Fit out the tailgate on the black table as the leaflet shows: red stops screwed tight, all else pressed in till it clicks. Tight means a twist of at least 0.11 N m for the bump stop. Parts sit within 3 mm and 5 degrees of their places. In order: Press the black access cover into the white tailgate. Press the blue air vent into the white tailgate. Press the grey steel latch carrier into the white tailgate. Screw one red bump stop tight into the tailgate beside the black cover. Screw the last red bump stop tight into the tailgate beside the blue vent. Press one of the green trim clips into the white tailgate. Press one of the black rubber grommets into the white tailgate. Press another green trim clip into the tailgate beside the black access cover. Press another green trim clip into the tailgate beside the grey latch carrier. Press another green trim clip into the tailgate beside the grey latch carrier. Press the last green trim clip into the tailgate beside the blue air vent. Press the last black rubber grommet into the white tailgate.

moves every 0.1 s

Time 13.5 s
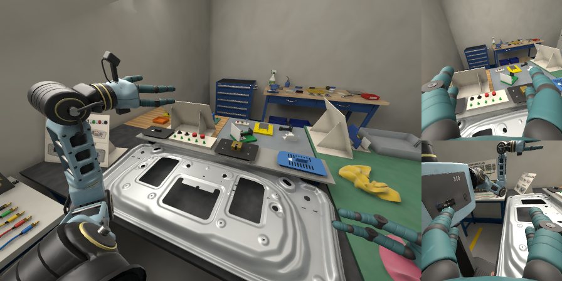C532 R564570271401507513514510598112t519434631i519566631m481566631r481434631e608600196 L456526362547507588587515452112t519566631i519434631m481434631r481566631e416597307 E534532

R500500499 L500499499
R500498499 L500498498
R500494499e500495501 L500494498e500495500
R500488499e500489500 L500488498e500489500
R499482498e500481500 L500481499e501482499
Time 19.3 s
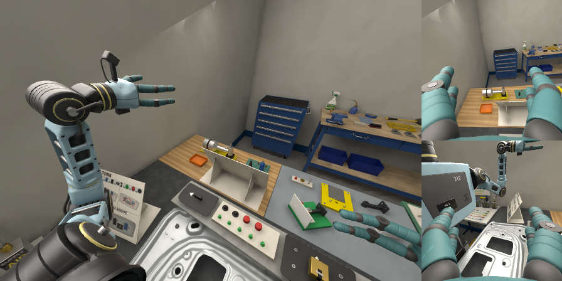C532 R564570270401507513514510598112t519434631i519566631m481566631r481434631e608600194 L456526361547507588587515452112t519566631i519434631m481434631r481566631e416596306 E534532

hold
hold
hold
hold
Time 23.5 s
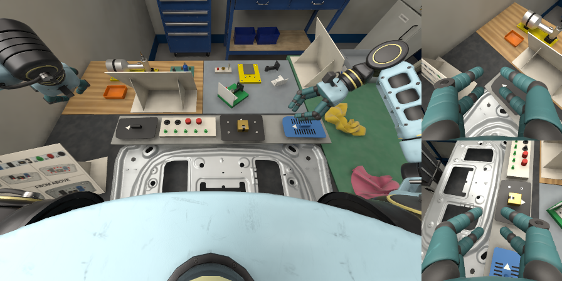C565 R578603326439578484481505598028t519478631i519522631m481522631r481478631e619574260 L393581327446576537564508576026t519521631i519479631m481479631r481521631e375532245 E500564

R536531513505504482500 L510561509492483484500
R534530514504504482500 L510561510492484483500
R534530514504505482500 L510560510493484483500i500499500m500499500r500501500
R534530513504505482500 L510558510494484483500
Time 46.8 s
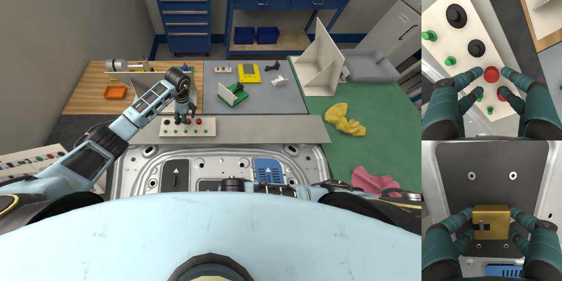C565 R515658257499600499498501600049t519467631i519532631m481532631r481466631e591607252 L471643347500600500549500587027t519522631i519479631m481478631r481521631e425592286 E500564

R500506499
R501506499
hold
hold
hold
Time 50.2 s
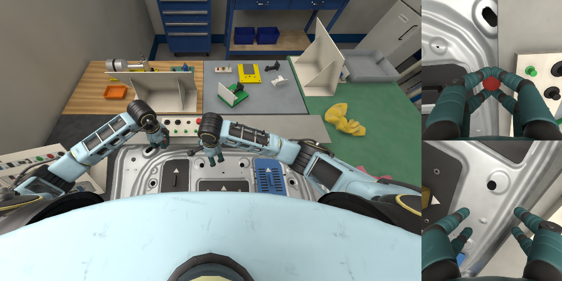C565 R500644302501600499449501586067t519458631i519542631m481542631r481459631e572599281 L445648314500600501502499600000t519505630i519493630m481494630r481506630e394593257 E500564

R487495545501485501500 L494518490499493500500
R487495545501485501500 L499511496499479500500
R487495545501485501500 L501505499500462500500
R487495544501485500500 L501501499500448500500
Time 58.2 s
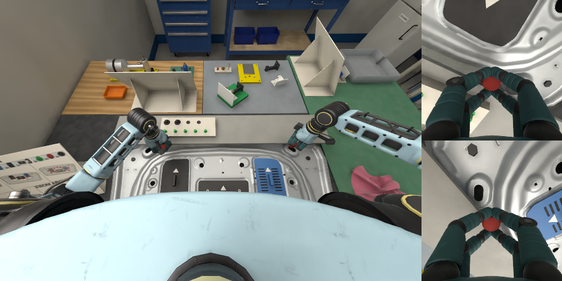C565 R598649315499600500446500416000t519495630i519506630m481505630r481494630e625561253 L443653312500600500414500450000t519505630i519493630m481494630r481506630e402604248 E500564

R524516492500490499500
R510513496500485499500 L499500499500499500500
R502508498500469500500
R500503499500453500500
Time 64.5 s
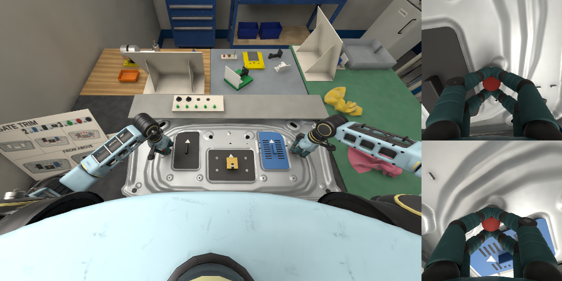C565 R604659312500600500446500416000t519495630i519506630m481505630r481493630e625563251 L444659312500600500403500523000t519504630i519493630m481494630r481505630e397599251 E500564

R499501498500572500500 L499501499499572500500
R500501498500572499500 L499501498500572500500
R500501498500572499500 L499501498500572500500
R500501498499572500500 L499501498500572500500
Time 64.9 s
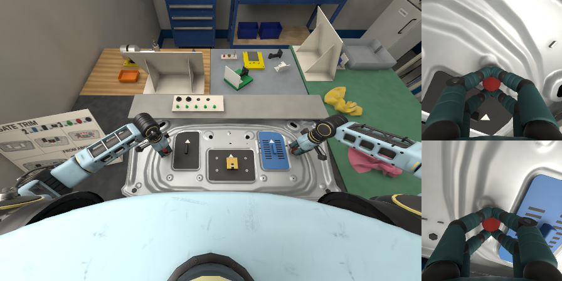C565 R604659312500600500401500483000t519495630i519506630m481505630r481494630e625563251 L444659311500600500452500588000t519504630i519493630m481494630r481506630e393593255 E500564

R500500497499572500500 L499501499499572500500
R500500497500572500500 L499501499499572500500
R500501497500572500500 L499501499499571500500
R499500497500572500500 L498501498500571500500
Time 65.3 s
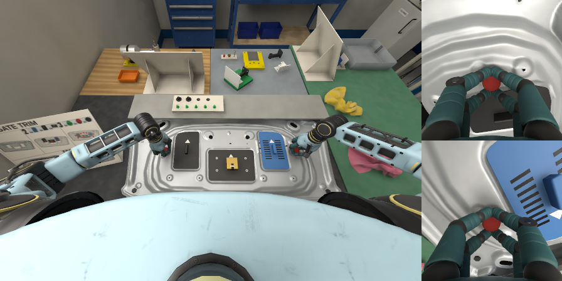C565 R604659312500600500421500561000t519495630i519506630m481505630r481494630e625564250 L444659311499600499532501595000t519504630i519493630m481494630r481505630e391589259 E500564

R499500497499572500500e500499502 L498501498500571500500
R499500497499572500500 L498501499500572499500
R499500497499572500500m500484491 L498501499499572500500
R499500497500572500500 L498501499499572500500
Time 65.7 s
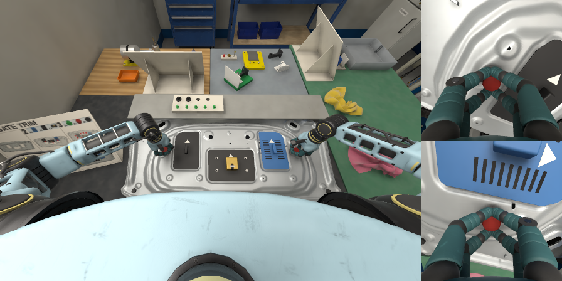C565 R604659312500600499491501600000t519495630i519506630m481505630r481494630e625563250 L444659311499600500591501541000t519504630i519493630m481494630r481506630e389585261 E500564

R499500497500572500500 L499500499500572500500
R499500497500572499500 L499500499500572499500
R499500497499572500500 L499500499500571499500
R498500497499572500500 L498500499499571500500
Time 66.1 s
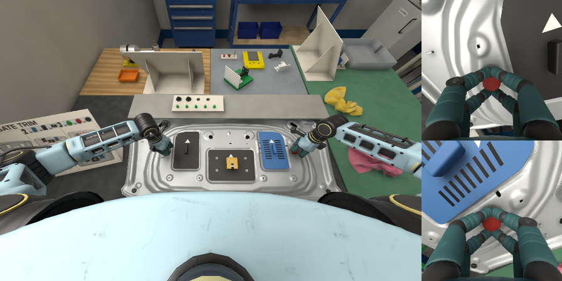C565 R604659312500600500567500574000t519495630i519506630m481505630r481494630e625564250 L444660311499600500592500460000t519504630i519493630m481494630r481506630e388582264 E500564

R498500497500572500500 L499500499500571500500
R498500497500572499500 L499501499500572500500
R498500497500572499500 L499500499500572500500
R498500497500572500500 L499500499499572500500
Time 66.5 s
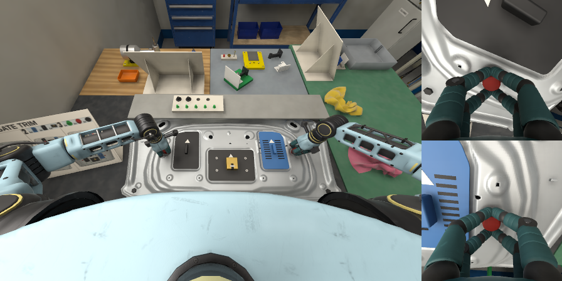C565 R604660312500600500600500501000t519495630i519506630m481505630r481494630e625564250 L444660311499600501532501405000t519504630i519493630m481494630r481506630e387579266 E500564

R498500497500569500500 L499500499499568500500
R499500498500556500500 L499500499499555500500
R498500498499542500500r500516491 L499500499500540500500
R498500498499531500500 L499500499500530500500
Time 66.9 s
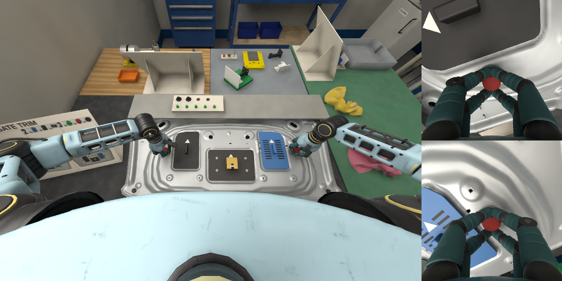C565 R604660312500600500578500438000t519495630i519506630m481505630r481494630e625565249 L444660311500600500465500406000t519504630i519493630m481494630r481506630e387577267 E500564

R498500498500527500500 L499500499500526500500
R498500498500525500500 L499500499499525500500
R498500498500522499500e498509495 L499500499499521500500
R499500498 L499500499500513500500
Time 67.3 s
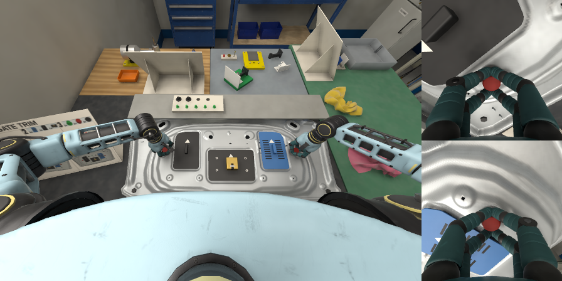C565 R604660312500600500557500418000t519495630i519506630m481505630r481494630e624565249 L444660311500600500440499420000t519504630i519493630m481494630r481506630e387576268 E500564

R499500498500507500500 L499500499500506500500
hold
hold
hold
hold
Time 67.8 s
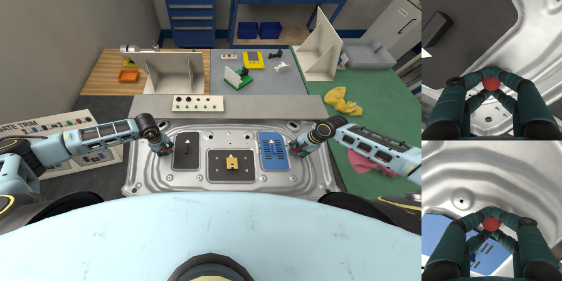C565 R604660312500600500552500414000t519495630i519506630m481505630r481494630e624567248 L444660311500600500436499423000t519504630i519493630m481494630r481506630e387576269 E500564

hold
L497501499
hold
hold
R499499499 L499500499
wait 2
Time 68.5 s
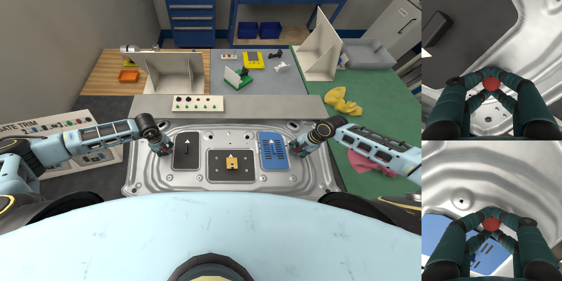C565 R604660312499600500552500414000t519495630i519506630m481505630r481494630e624567248 L444660311500600500436499423000t519504630i519493630m481494630r481506630e387576269 E500564

hold
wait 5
R499499498500493500500t499510495i500484491m500485492r500515492 L498500499500494500500t499491495i500516491m500515492r500485492
R499500498500484500500t499503497i500492495m500494496r500507496 L497501499501484500500t499498498i500508495m500507496r500493496
R498500498500465500500t499493500i500505500m500506500r500495500 L497501499501465500500t499508500i500496499m500495500r500505500
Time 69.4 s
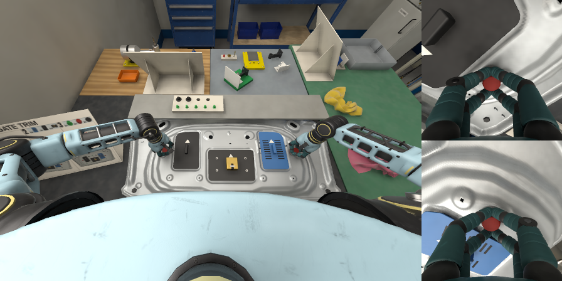C565 R604660312500600500557500418000t519495630i519506630m481505630r481494630e624567248 L444660311500600500440499420000t519505630i519493630m481494630r481506630e387577268 E500564

R498500498500448500500t499488501i500511501m500512501r500490501 L497501499501447500500t499512501i500490501m500489501r500511501
R498499498500435500500t499488502i500512502m500513502r500489502 L497500499500435500500t499513502i500488502m500488502r500513502
R498499498500430500500t499490501i500511501m500510501r500489501 L497500500500430500500i500488502m500488502r500512502
R499499499500428500500t500496501i500505501m500504501r500495501 L498500499500428500500t500503501i500492501m500495501r500505501
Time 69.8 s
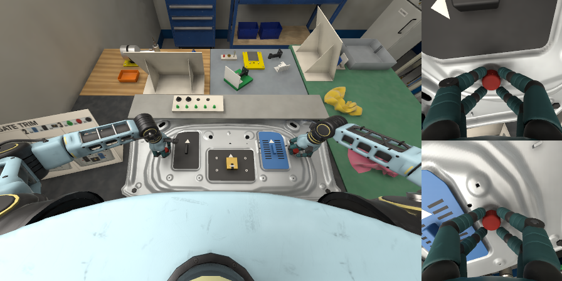C565 R604660311500600499595500470018t518482631i519517631m481517631r481483631e624567249 L443660311499600500502500400019t518518631i519483631m481483631r481517631e388578267 E500564

R500499500501428501500t501500500i500501500r500499500 L500500499501428500500t500499500i500498500m500499500r500501500
R500499499501428501500t500502500i500499500m500499500 L500499499501428500500i500502500m500501500r500499500
R500499499500429501500 L500499499501429500500
R500499499500429500500r500501500 L500500499501429500500m500501500r500499500
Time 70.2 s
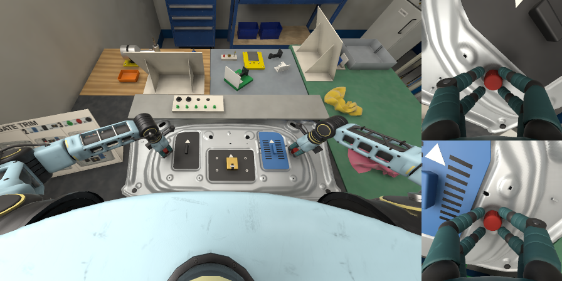C565 R604660311500600500586501551020t518482631i519518631m481518631r481482631e624566249 L443660311500600500576500435019t518517631i519482631m481482631r481518631e388581265 E500564

R499500499500429500500 L500500499501429500500
R499500499500428500500 L499500499501428500500
R499499499500428501500 L499500499500428500500
R500499499500428501500 L500500498500428500500
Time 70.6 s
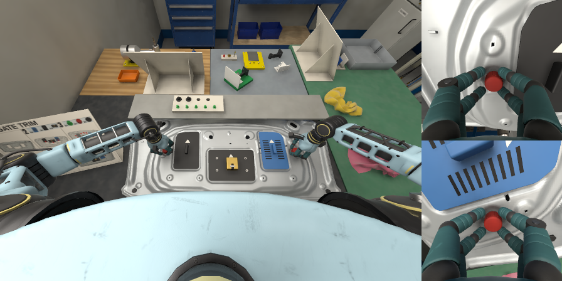C565 R604660311500600499521501598019t518482631i519518631m481517631r481483631e624566249 L443660311500600500599500512018t518517631i519483631m481482631r481518631e389584262 E500564

R500499499500429501500 L500500498500429501500
R500500499500429501500 L500500498500429501500
R499499499500429500500 L500500499500429501500
R499499499501428500500 L499500499501428500500
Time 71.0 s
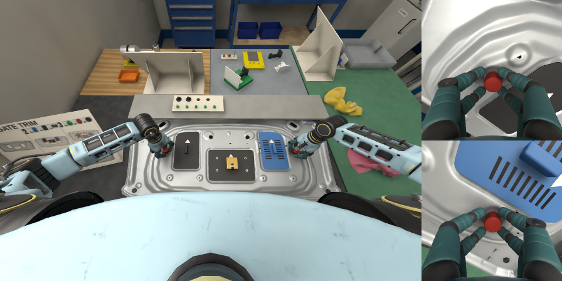C565 R604660311500600499442501582019t518482631i519518631m481517631r481483631e624566249 L444660311500600499559501581018t518517631i519483631m481482631r481518631e390588260 E500564

R499499499501428500500 L499500499501428500500
R499499499500428501500 L499500499501429500500
R499499499500429500500 L500499499500429500500
R500499499500429500500 L500500499500429500500
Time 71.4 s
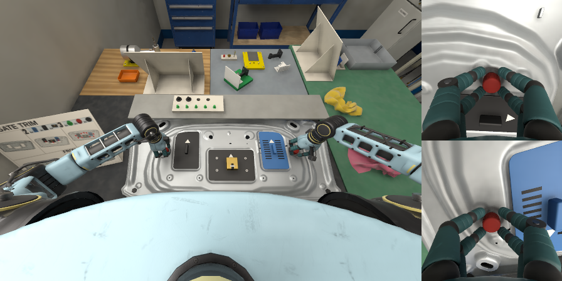C565 R604660312500600499401500512019t518482631i519518631m481517631r481483631e625566249 L443660311500600500480500598018t518517631i519483631m481483631r481518631e392591257 E500564

R500500499500429500500 L500500499500428500500
R500500499500428500500e500497503 L499500499500428501500
R499500499500428500500 L499499499500428501500
R499499499500428501500 L499499499500429501500
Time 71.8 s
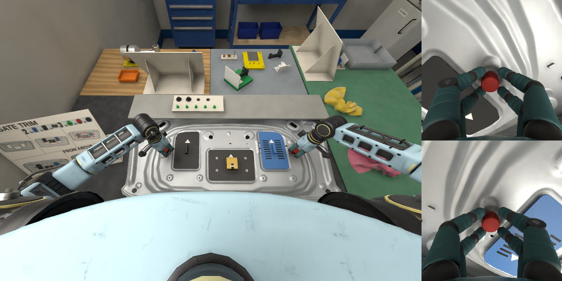C565 R604660311500600499424500435019t518482631i519518631m481517631r481483631e625565250 L443660311500600499414500551018t518517631i519483631m481483631r481518631e395596253 E500564

R499499499500429501500 L500500499501429500500
R500499499500429501500 L500500498501429500500
R500499499501432500500 L500500498501432500500
R500499499501451500500 L499500498500452500500
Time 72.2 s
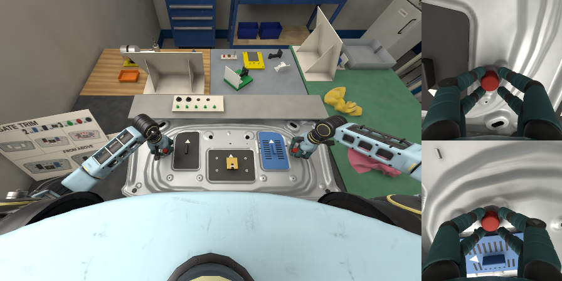C565 R604660312500600499496499400019t518482631i519518631m481517631r481483631e625565250 L444660311500600500404500472018t518517631i519483631m481483631r481517631e400602248 E500564

L499500499500474500500
hold
hold
R499499499500500500500
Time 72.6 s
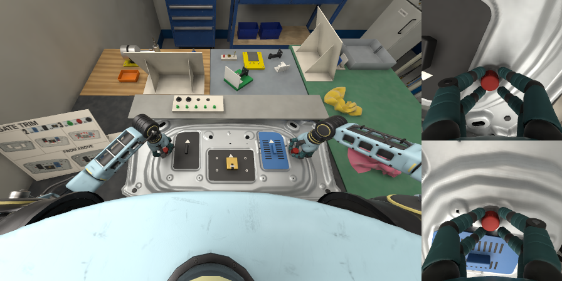C565 R604660312500600500519500402019t518482631i519518631m481517631r481483631e625565250 L443661311500600500413500450018t518517631i519483631m481483631r481517631e402603247 E500564

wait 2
Rt500505500i500495500m500495500r500505500 Lt500495500i500506500m500506500r500495500
R499499499500501500500 L499500499500501500500
R499500499500502500500t500506500i500495500m500495500r500505500 Lt500495500i500506500m500506500r500495500
Rt501500500i500495500m500495500r500505500 L499500499500502500500t500495500i500500499m500506500r500494500
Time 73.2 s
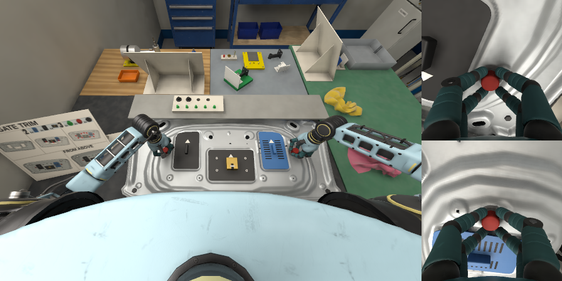C565 R604660312500600499518499402011t518486632i519513631m481513631r481487631e624565250 L443661311500600500413500451010t518512631i519486632m481488631r481513631e401603247 E500564

R499499499500502500500i500495500m500495500r500505500 L499500499500503500500t500495500i500500499m500506500r500495500
R499499499500504500500i500495500m500495500r500505500 L499500499500504500500t500495500m500506500r500495500
R499499499500509500500i500494500m500495500r500505500 L499500499500509500500t500500499m500506500r500494500
R499499499500517500500i500499500m500495500r500506500 L499500499500517500500t500496498i500506498m500507497r500495498
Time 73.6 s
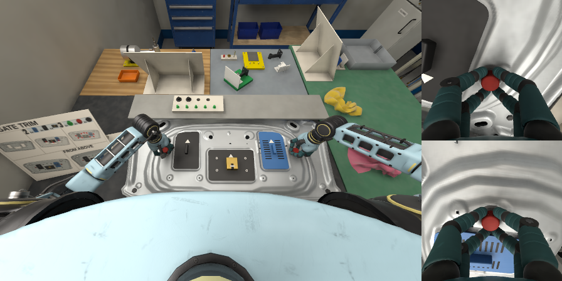C565 R604660312500600499513499401007t519486631i519509632m481508631r481491632e625565250 L444661311500600500410500456007t518509632i519486631m481491632r481507631e401603248 E500564

R499499499500534499500t499506498i500492496m500494497r500508496 L499500499500535500500t500491496i500514495m500514493r500489494
R500500499500552499500t499511495i500486492m500488493r500514492 L499500499500552500500t500487495i500518492m500518490r500484491
R500500499500565499500t500514494i500481490m500483490r500518489 L499499499500564500500t500488495i500518492m500519490r500483491
R500499499500570499500t500512495m500483490r500518490 L499499498500569500500t500489495i500517492m500519490r500483491
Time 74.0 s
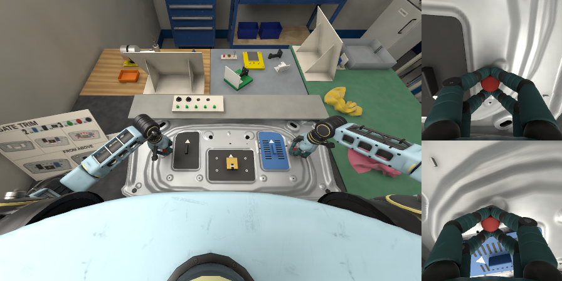C565 R604661311500600499464499407000t519491629i519505630m481505630r481494630e625565250 L444661311500600500400500505000t519504630i519490630m481494631r481505630e397599250 E500564

R500499499500571499500i500483491m500483491 L499499498500570500500i500517492
R500499499500571499500 L498499498499571500500
R500499498500571499500 L498499498499571500500
R501499498500571500500 L498499497499571500500
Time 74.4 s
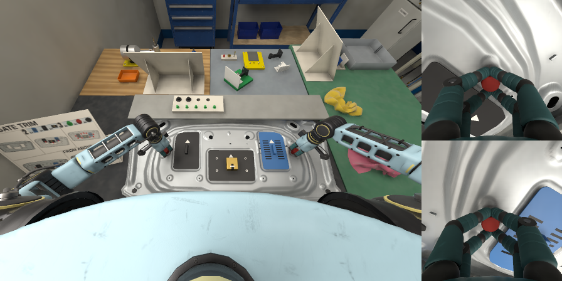C565 R603661311500600499412500453000t519493629i519505630m481505630r481494630e624566249 L444661311500600500428500569000t519503629i519491630m481494631r481505630e393594255 E500564

R501499498500571500500 L498499497499571500500
R501499497500571500500 L497499497499571500500
R501499497499571499500e500500502 L497499497500571500500
R500499497499572499500 L497500497500571500500
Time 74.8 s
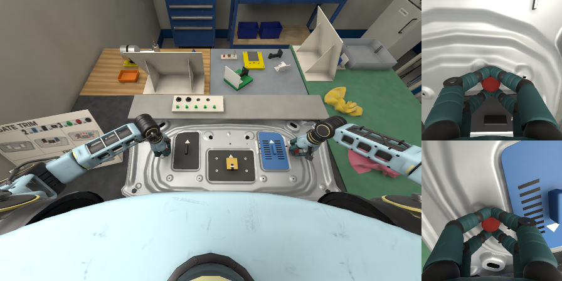C565 R603661311499600500409500543000t519493629i519505630m481505630r481495630e624566249 L444661311500600499512501599000t520503629i519491630m481495631r481506630e391589258 E500564

R500499496499572499500 L496500498500571500500r500482490
R500499496499571499500 L496499498500571500500
R500499496500571500500 L496499498500571500500
R499499496500571500500 L496499498500571500500
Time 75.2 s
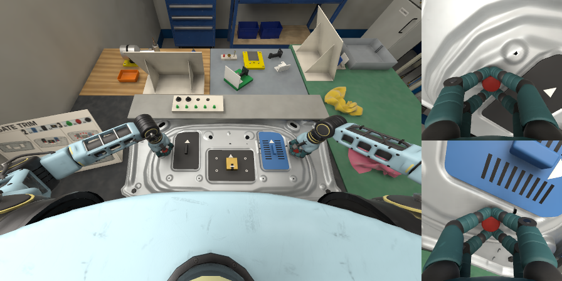C565 R603661312500600499470501595000t519493629i519505630m481506630r481495630e624566249 L444661311500600500581500559000t520503629i519492630m481495631r481506630e389586260 E500564

R499499496500571500500 L496500499500571500500
R498499496499571500500 L496500499500571500500
R498499496499571500500 L496500499500571500500
R498499496499572499500 L496499499500571500500
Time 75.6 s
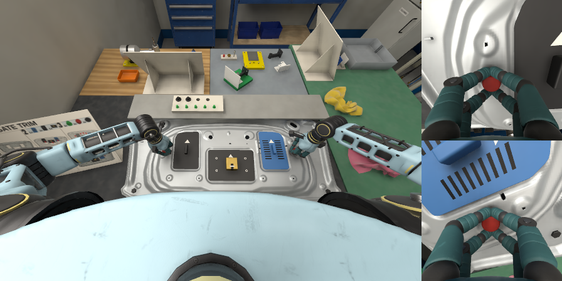C565 R603661312499600500550501587000t519493629i519505630m481506630r481495630e624567249 L444661311500600500598500481000t520503629i519492630m481495631r481506630e388583263 E500564

R498499496499571499500 L496500499500571500500
R497499496500571499500 L496500499500571500500
R497499496500571500500 L497500499500571500500
R497499497500571500500 L497500500499571500500
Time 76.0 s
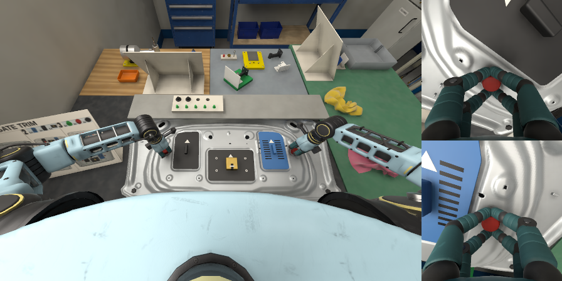C565 R604661312500600500597500523000t519493629i519505630m481506630r481495630e623567248 L443661311500600500552500415000t520503629i519492630m481495631r481506630e387580265 E500564

R497499497500571500500 L497500500499571500500
R497499497499571499500e499502501 L497500500500571500500
R497499498499571499500 L497500499500571500500
R497499498499568499500 L497500499500568500500
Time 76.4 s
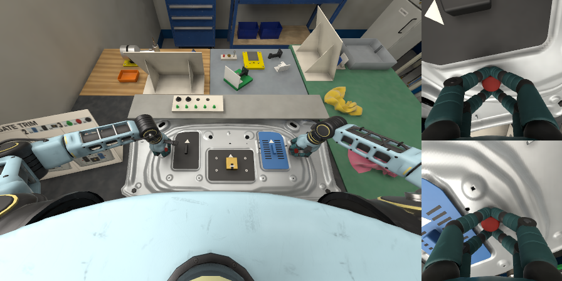C565 R604661311500600499583500444000t519493629i519505630m481505630r481495630e623568248 L443661311500600500473500404000t520503629i519492630m481495631r481506630e387577267 E500564

R497499499500549500500 L497500499500548500500
L497499499500526500500
hold
hold
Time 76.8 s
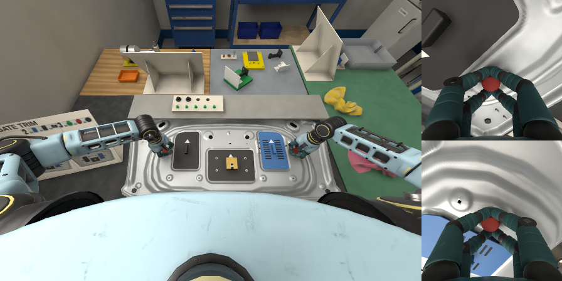C565 R603661311499600499552500414000t519493629i519505630m481505630r481495630e623568248 L443661311500600500436500424000t520503629i519491630m481495631r481506630e387576268 E500564

hold
hold
L498500499500500500500
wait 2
Lm500519489
R498499499500497500500t499507497i500485492m500484492r500516492 L498500499500497500500t499492496i500515492m500517490r500483491
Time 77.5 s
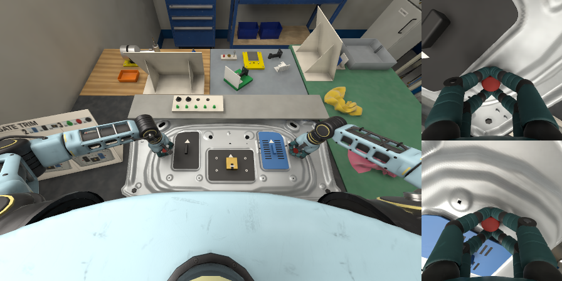C565 R604661311499600499552500414000t519493629i519505630m481505630r481495630e623568248 L443662311500600500435500424000t520503629i519491630m481495631r481506630e387576269 E500564

R498499499500491500500t499501499i500493496m500493496r500507496 L498499499500490500500t499499498i500508496m500508494r500492495
R498499499500479500500t499494502i500506500m500505500r500495500 L498499499500478500500t499509501i500497500m500495499r500505500
R498499499500460500500t499490502i500512501m500511501r500489501 L498499500500459500500t499514502i500492501m500489500r500511501
R498498499501443500500t499489502i500512501m500511501r500488501 L498499500501443500500t499514502i500490501m500489500r500512501
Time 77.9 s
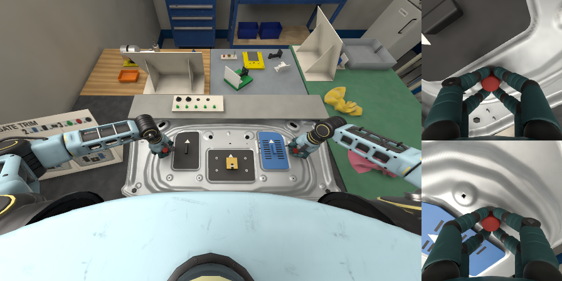C565 R604661312500600499574500432010t519486631i519512630m481512631r481489631e624568248 L443661311500600500459500409009t519513631i519488630m481488630r481511630e387577268 E500564

R498499499501432500500t499492501i500511501r500488501 L498499500501432501500i500490502m500489501r500510501
R499499499501429500500t500497500i500505500r500495500 L499500500501428500500t500502500i500493501m500495500r500504500
R500499499500429500500t500501500i500501500r500499500 L500499499500428500500i500498500m500499500
R500499499500429501500i500499500r500502500 L500499499501428500500i500501500m500501500
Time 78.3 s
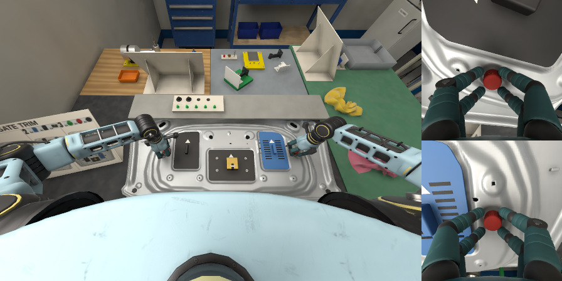C565 R604661311500600500600500497021t518481631i519519631m481517631r481481631e624568248 L444661311500600500529500404021t519518631i519480631m481482631r481517631e388579266 E500564

R500499499500428501500i500498500 L500499499501428500500i500503500
R500499499500428501500r500501500 L500500498501428500500
R500499499500428500500 L499500498500429500500
R499499499500429500500 L499500499500429500500
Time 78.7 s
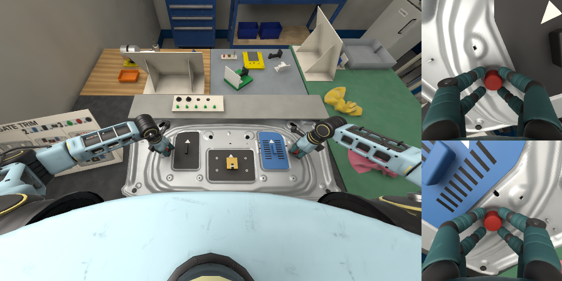C565 R604661312500600499562501579018t518483631i519517631m481517631r481483631e624567249 L443661311500600500594500467018t519517631i519483631m481482631r481517631e388582264 E500564

R499499499500429500500 L499499499500429500500
R499499499500429501500 L500499499501428500500
R500499499500428501500 L500499499501428501500
R500499499500428501500 L500500499500429501500
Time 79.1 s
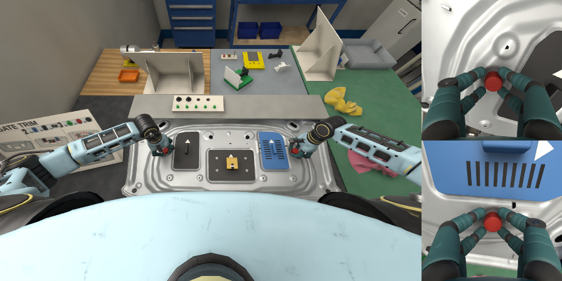C565 R604661311500600499484501599018t518483631i519517631m481517631r481483631e624567249 L443661311500600500588501547018t519517631i519483631m481482631r481517631e389585262 E500564

R500499499501428501500 L499500499500429500500
R500499499501429500500 L500500499501429500500
R499499499500429500500 L499499499501428500500
R499499499500429500500 L499499499500428501500
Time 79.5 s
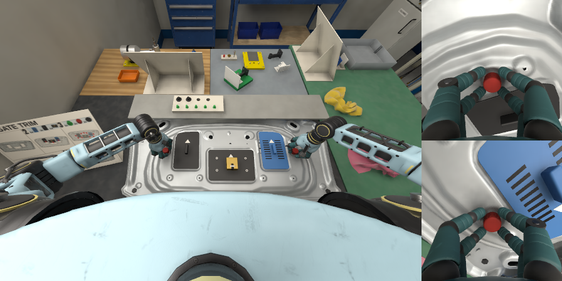C565 R604661311500600499416500555018t518483631i519517631m481517631r481483631e624566249 L443661311500600500525500597018t519517631i519483631m481483631r481517631e390588259 E500564

R499499499500428500500 L500500499500428500500
R500499499500428501500 L500500499500429500500
R500499499500428500500 L500500499500429500500
R500499499500429500500 L500499498500429500500
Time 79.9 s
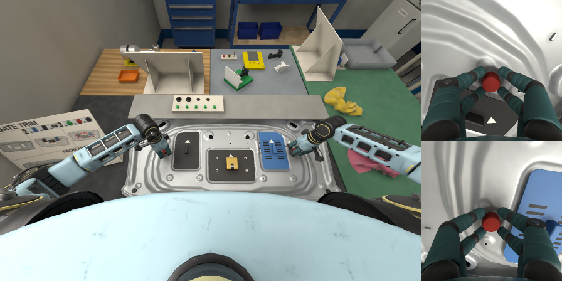C565 R604661311500600499403500475018t518483631i519517631m481517631r481483631e624566249 L444661311500600500445501584018t519517631i519483631m481483631r481517631e393592256 E500564

R499499499501429500500 L499499499500429501500
R499499499500429501500e500497504 L499499499500429501500
R499499499500428501500 L499500499501428501500
R500499499500428500500 L500500499501428500500
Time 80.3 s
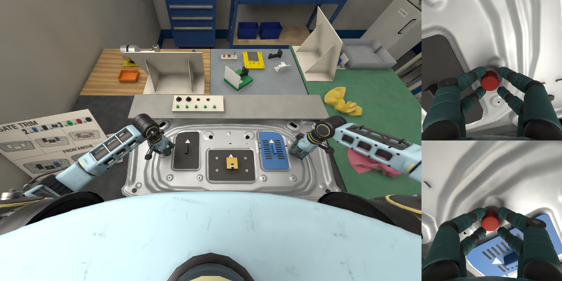C565 R604661312500600499453499412018t518483631i519517631m481517631r481483631e624565250 L443661311500600500401500516018t519517631i519483631m481483631r481517631e396597252 E500564

R500499499501428500500 L500500498501428500500
R499499499501437500500 L499500499500437500500
R499499499501458500500 L499500498500459501500
R499499499500480500500 L499500499500480501500
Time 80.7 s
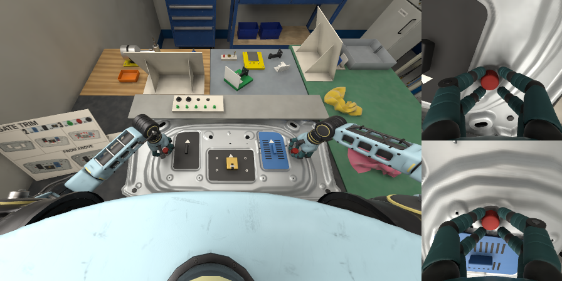C565 R604661312500600500517500401018t518483631i519517631m481517631r481483631e624565250 L443661311500600500412500453018t519517631i519483631m481483631r481517631e401602248 E500564

hold
hold
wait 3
R499499499
R498499499
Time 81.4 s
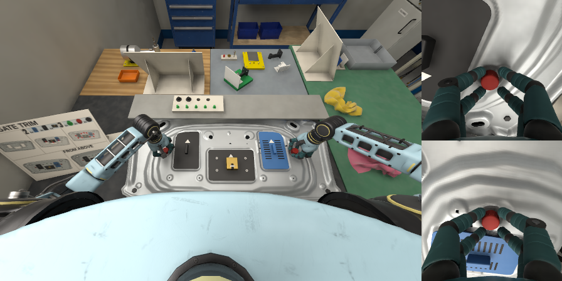C565 R604661312500600499519499402018t518483631i519517631m481517631r481483631e625565250 L443661311499600500413499450018t519517631i519483631m481483631r481517631e401603248 E500564

hold
hold
hold
Rt500503500i500497500m500497500r500504500 L500500499500501499500t500497500i500504500m500503500r500497500
R499500499500501500500t500505500i500496500m500495500r500505500 Lt500495500i500505500m500504500r500496500
